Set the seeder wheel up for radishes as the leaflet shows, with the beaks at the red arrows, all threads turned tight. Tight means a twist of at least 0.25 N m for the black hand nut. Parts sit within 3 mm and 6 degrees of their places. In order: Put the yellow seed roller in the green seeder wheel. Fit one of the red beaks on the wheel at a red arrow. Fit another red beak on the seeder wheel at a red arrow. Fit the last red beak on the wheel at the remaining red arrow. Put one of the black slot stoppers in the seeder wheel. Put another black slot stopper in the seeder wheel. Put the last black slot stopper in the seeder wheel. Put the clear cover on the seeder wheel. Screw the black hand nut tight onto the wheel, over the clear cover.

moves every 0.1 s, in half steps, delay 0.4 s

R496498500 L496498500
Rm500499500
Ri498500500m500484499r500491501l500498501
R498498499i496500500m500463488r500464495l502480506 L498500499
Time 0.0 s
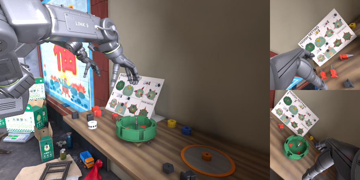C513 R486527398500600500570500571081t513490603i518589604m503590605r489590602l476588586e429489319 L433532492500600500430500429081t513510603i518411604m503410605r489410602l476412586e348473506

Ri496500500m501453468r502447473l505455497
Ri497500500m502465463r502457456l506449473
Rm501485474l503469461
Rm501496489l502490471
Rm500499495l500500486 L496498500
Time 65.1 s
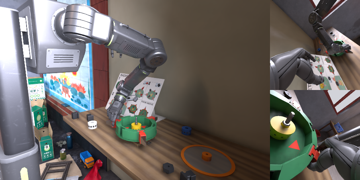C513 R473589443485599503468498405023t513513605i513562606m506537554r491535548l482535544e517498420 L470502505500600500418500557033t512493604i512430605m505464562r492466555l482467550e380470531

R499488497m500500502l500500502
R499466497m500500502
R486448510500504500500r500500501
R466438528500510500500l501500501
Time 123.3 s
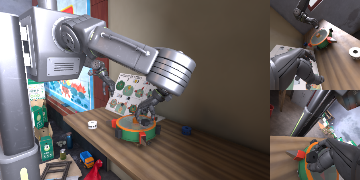C513 R509572415499600500400499505034t513514605i520560605m505561605r492536547l482535543e520508347 L458562493500600499418501558033t513492604i513430605m505464562r492466555l482467550e371500529

R472484569499430497500e525432657
R476494559499450497500e510450628
R479502544499472497500e501464594
R486506525e498482557
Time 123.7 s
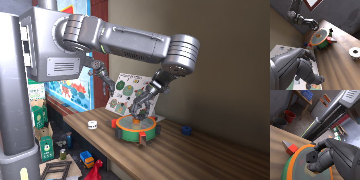C513 R504569426498600500407499462034t513514605i520560605m505561605r492536547l482535543e529497369 L458562493500600499418501558033t513492604i513430605m505464562r492466555l482467550e371500529

R493506512e498486533
Re499496515
hold
hold
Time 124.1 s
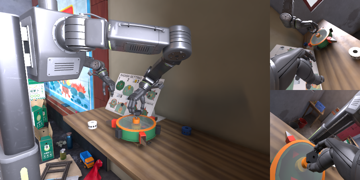C513 R501569434500600499418499443034t513514605i520560605m505561605r492536547l482535543e531490387 L458562493500600499418501558033t513492604i513430605m505464562r492466555l482467550e371500529

hold
hold
R497504497502500501500
R497510497e499498508
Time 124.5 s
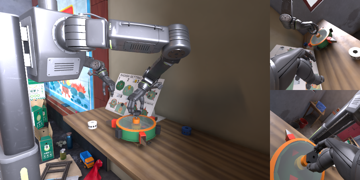C513 R501569435500600499418500443034t513514605i520560605m505561605r492536547l482535543e531489388 L458562493500600499418501558033t513492604i513430605m505464562r492466555l482467550e371501529

R497512497e499494508
R499512497e499488515
R499512497
R499510497
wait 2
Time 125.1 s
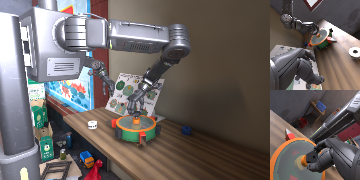C513 R500571434499600500418500443034t513514605i520560605m505561605r492536547l482535543e530489389 L458562493500600499418501558033t513492604i513430605m505464562r492466555l482467550e371500529

hold
R499502497500516500500
R498502499500538500500
R500502500500576500500
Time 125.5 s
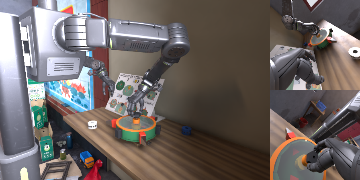C513 R500572434500600500418500443034t513515605i520560605m505561605r492536547l482535543e530488390 L457562493501600499418501558033t513492604i513430605m505464562r492466555l482467550e371500529

R500502500500610500500e503506412
R501502498500632500500
R501502498502642501500
R501502498502646501500
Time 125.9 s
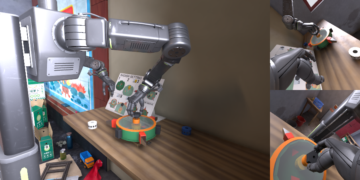C513 R500572435500600500409500458034t512515605i520560605m506561605r492536547l482535543e531489386 L458562493501600499418501558033t513492604i513430605m505464562r492466555l482467550e371500529

R503504499502648501500e476512382
R503504499502640501500e473516396
R501502498501630503500e470524408
R499502497503616503500e469534422
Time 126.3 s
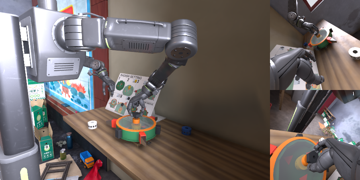C513 R500572435501600500405501531033t512515604i520561605m505561605r492536547l482535543e530489368 L458562493501600499418501558033t513492604i513430605m505464562r492466555l482467550e371501529

R499500497503600503500
R499500497504576501500
R501500498504546500500
hold
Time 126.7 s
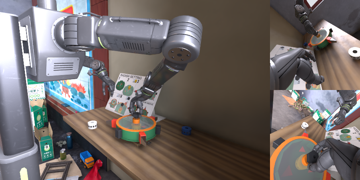C513 R501572435501600498451502587033t511516604i520561605m505562605r492536547l482535543e526492353 L457562493501600499418501558033t513492604i513430605m505464562r492466555l482467550e371500529

hold
hold
hold
hold
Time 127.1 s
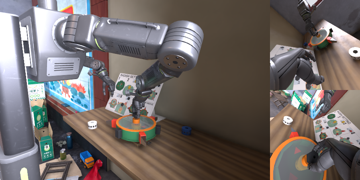C513 R501572435500600500481500598033t511516604i520561605m505562605r492536547l482535543e523496347 L458562493500600499418501558033t513492604i513430605m505464562r492466555l482467550e371500529

R497500503t503511498i499493499m500494498
R493500508500498500500t501504500i500498500m500498500
R472498517499490502500t500499500i500501500m500501500
R453498527499480502500i500502500m500502500
R448498542500470500500t502501500i500504500m500503500
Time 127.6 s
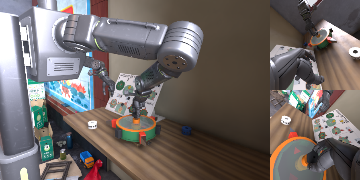C513 R501572435500600500482500598033t512515604i520561605m505562605r492536547l482535543e523496347 L458562493500600499418501558033t513492604i513430605m505464562r492466555l482467550e371500529

R456498554500466500500t502505500i500504500m500503500
R483500556500464500500t500506500i500506500m500507500r500499501l500499501
R511500551502464501500t496506500i500507500m500508500r500500503l500500502
R538500529502464501500i500506500r500499503l500499503
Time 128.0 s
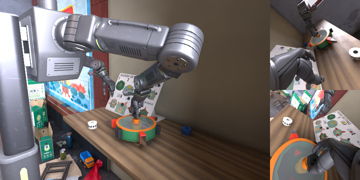C513 R497572437500600500476500597045t510505604i520562605m505563605r492536547l482535543e525497352 L458562492500600500418501558033t513492604i513430605m505464562r492466555l482467550e371500529

R552500504503464499500r500497504l501497503
R547502473503464499500t487494500r500498504l501498504
R530502447502464501500t488487500
R499502434502464501500t494484500r500500502l500500502e491490460
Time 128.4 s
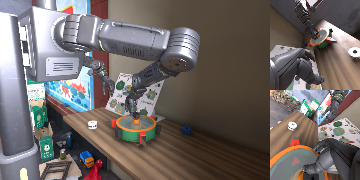C513 R494572445500600499458501591046t522511604i520569605m505570605r492536549l481535544e528496363 L457562493501600499418501558033t513492604i513430605m505464562r492466555l482467550e371500529

R471500436502464501500t499486500r500500502
R448498457500464500500t504490500l500500501
R436498483500466500500t507495500l500500501
R442498512499466502500t507500500
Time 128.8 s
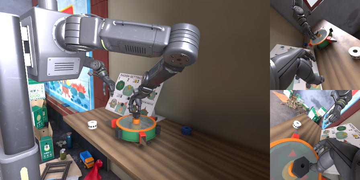C513 R501572442500600500441500580046t506513604i520571605m505572605r492533553l482533548e528493359 L458562493500600499418501558033t513492604i513430605m505464562r492466555l482467550e371500529

R453500534499466502500t507504501
R481500546500466500500t502508501
R508500548500464500500t496510501
R534500536501464498500t493511501
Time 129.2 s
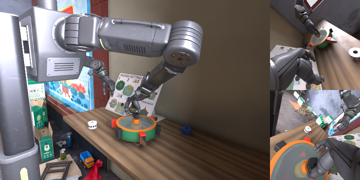C513 R493572435500600500426500567062t509497603i520571605m505572605r492533555l482533550e528494359 L458562492500600499418501558033t513492604i513430605m505464562r492466555l482467550e371500529

R549500516502462501500t485508501
R554502486502462501500t482497501
R546504457502462501500t482485501e497500480
R524508436502464501500t482476501e497492469
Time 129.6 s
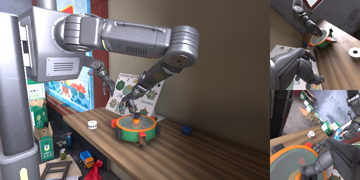C513 R490572440500600499415500552053t531506604i520571605m505572605r492533555l482532550e530495369 L457562492501600500418501558033t513492604i513430605m505464562r492466555l482467550e371500529

R496508426500464500500t491469501
R466506436499464502500t500471500
R445500460500464500500t509485500
R442498495500466500500t514496502
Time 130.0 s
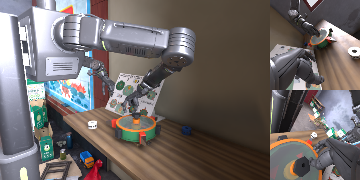C513 R496571440500600500406500534031t507528601i520571605m505572605r492533555l482532550e530495368 L457562494501600499418501558033t513492604i513430605m505464562r492466555l482467550e371501529

R450498524498466499500t514505503
R473500543498466499500t508512503
R500500551500464500500t497516502
R528502540502462501500t490516502
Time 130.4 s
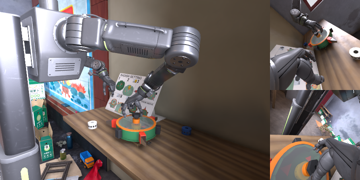C513 R493573431500600501401500515070t502489600i520571605m505572605r492533555l482532550e530495367 L458562492500600500418500558033t513492604i513430605m505464562r492466555l482467550e371500529

R549502524502462501500t479512502
R554502499502460501500t471506503
R551504478502460501500t466497503e501494498
R529504462502460501500t464491503e500492487
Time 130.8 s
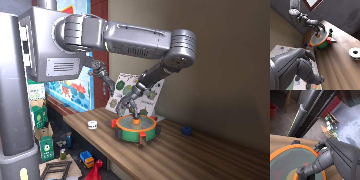C513 R489572435500600499400500497059t538500601i520571605m505572605r492533555l482532550e530496377 L458562492501600500418501558033t513492604i513430605m505464562r492466555l482467550e371501529

R501504451499460502500t466493500e500492487
R470502455500462500500t476500498
R449498466500462500500t482504497
R441498491500464500500e501496548
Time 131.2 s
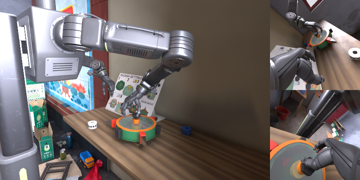C513 R497572433500600500403500477049t528510603i520571605m505572605r492533555l482532550e530495377 L458562492500600500418501558033t513492604i513430605m505464562r492466555l482467550e371501529

R444498519499462502500t485513498e501492577
R468500546500462500500t480513497e497494593
R497500561500460500500t477507497e495488592
R533504549498462499500t488497498e494478579
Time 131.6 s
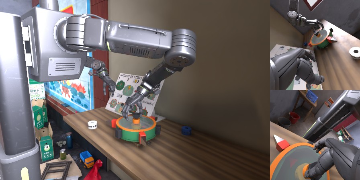C513 R495573426500600500409500458061t514498604i520571605m505572605r492533555l482532550e531495376 L458562492500600499418500558033t513492604i513430605m505464562r492466555l482467550e371500529

R554502522500464500500t507495502e496472552
R560498488500464500500t515495503e498462527
R553496462501464498500t514496502e501460509
R534498444501464498500t511497501e502462494
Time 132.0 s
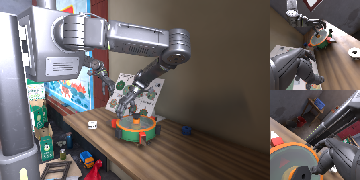C513 R490573432500600500419500441046t497513601i520571605m505572605r492533555l482532550e530493390 L457562493501600499418501558033t513492604i513430605m505464562r492466555l482467550e371500529

R516498435501468498500t512503501e502468484 Le502498501
R511498438498478499500t510508501
R514500452t505510501
R521500495500494500500t501509500
